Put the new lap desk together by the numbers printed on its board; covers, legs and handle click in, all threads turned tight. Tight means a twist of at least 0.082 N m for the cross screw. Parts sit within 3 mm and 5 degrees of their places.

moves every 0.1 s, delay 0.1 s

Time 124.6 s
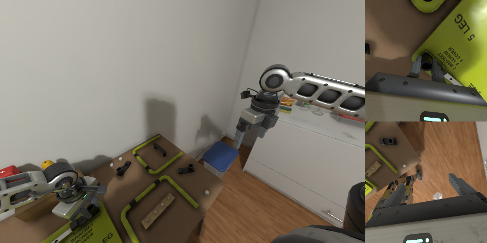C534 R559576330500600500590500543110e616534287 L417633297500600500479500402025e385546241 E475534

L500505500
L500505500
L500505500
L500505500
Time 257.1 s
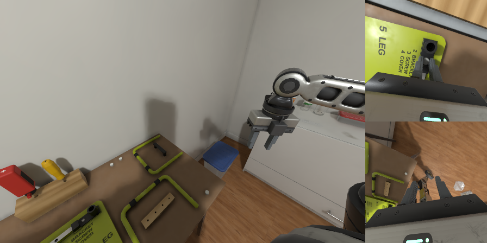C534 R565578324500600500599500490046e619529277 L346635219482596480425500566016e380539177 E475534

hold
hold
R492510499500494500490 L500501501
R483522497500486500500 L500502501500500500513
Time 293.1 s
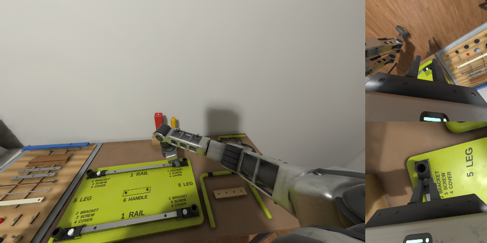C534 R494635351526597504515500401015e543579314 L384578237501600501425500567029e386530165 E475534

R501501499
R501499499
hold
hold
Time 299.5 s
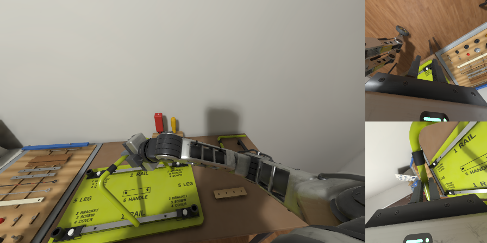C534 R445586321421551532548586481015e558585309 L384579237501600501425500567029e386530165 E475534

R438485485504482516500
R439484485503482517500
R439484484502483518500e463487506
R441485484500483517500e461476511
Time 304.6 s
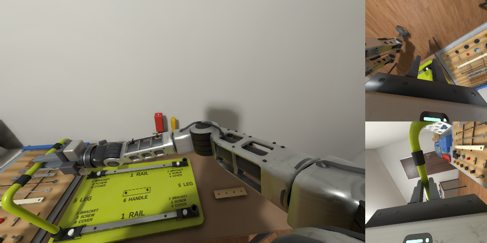C534 R392577308401501487501600500015e517560316 L384579237501600501425500567029e386530165 E475534

R501501500
R501502499500500499500
R500504499
R500505500
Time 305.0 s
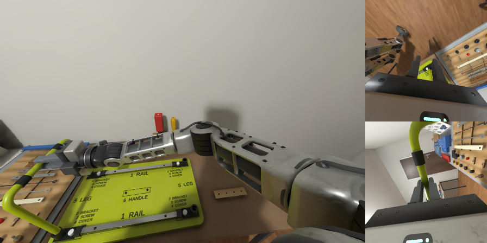C534 R393578307401501487502600500015e517560316 L384579237501600501425500567029e386530165 E475534

R500506500
R500505500
R500505500
R500505500
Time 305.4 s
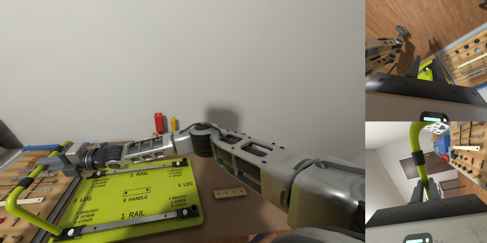C534 R393580308401501487502600500015e517561315 L384579237501600501425500567029e386530165 E475534

R500507499
R500509499
R500511498
R500513497
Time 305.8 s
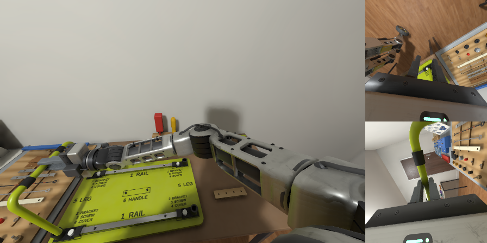C534 R392581309401500488500600498015e516562315 L384579237501600501425500567029e386530165 E475534

R500515496
R500515497
R501516497
R501517497
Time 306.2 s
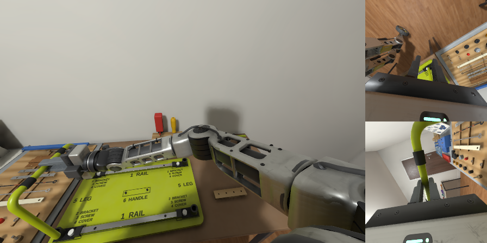C534 R392584308401501487501600497015e516562314 L384579237501600501425500567029e386530165 E474534

R500506501
R500505501
R500507502
R500509502
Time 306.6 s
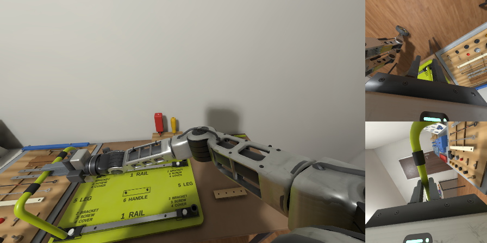C534 R392587307401501487501600499015e515563314 L384578237501600501425500567029e386530165 E474534

R501512502501501499500
R501514502
R501517503
R500519503 L499501501
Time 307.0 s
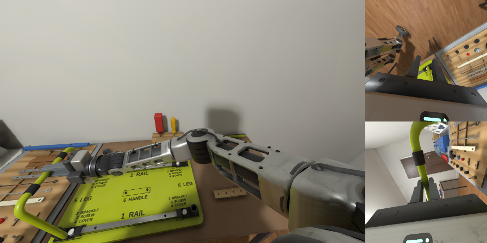C534 R392587307401498487499600499015e515564313 L384579238501600501425500567029e386530165 E474534

R501522503
R501524504
R498501501500500499500
hold
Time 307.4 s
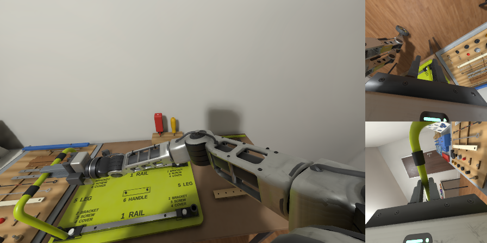C534 R392587306401497486497600500015e514565312 L384579238501600501425500567029e386530165 E474534

R500500504
hold
hold
hold
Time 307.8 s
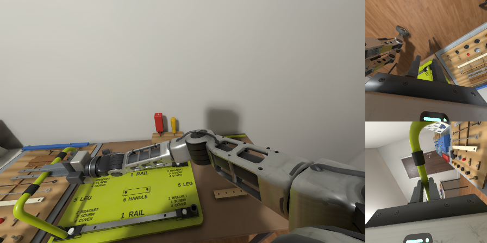C534 R392587307401497487497600499015e514565312 L384579237501600501425500567029e386530165 E474534

hold
R502502503500500498500
R502503504501501496500
R502506504501501496500
R501508504
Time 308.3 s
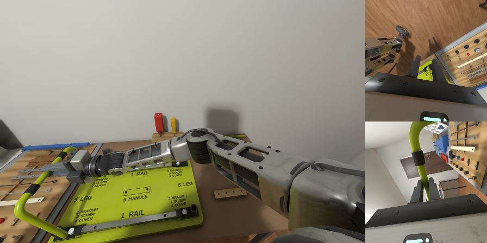C534 R392587307401500487500600500015e515564313 L384579237501600501425500567029e386530165 E475534

R501510503
R501513504
R500515504
R501517504
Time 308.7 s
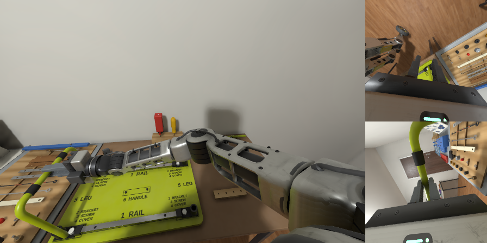C534 R392587307401499486499600500015e514564313 L384579238501600501425500567029e386530165 E475534

R501520505
R501522505
R502524505
R502527505
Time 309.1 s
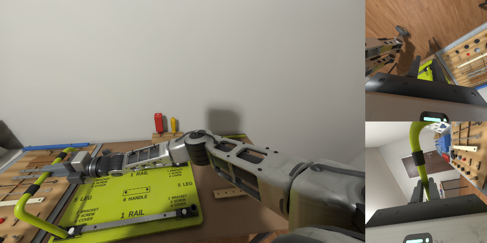C533 R391587307401496486496600500015e513565312 L384579238501600501425500567029e386530166 E474534

R502529505
R503532505
R498502502500500499500
hold
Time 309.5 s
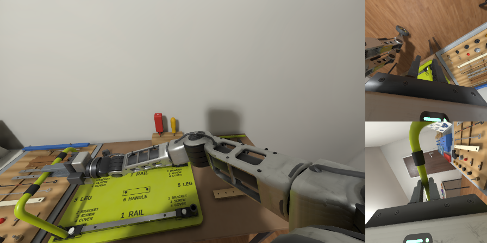C533 R391587307401494486494600499015e512566312 L384579238500600501425499567029e386530166 E474534

hold
hold
hold
hold
